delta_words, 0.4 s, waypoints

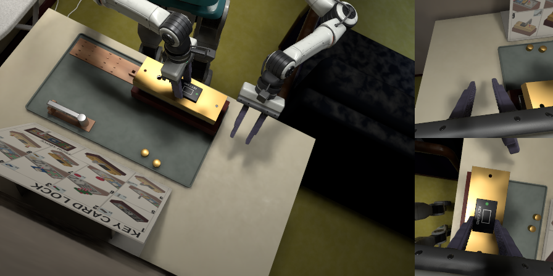R 70 890 447, 15 99 -7, -42 0 -91, 50. L 258 918 304, -21 83 -52, -93 0 37, 41. Base. Camera 1044, 15 94 30, 99 -16 0

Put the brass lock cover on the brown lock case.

R right 1 down 18 tipaway 0 close 12 L right 0 B500500500
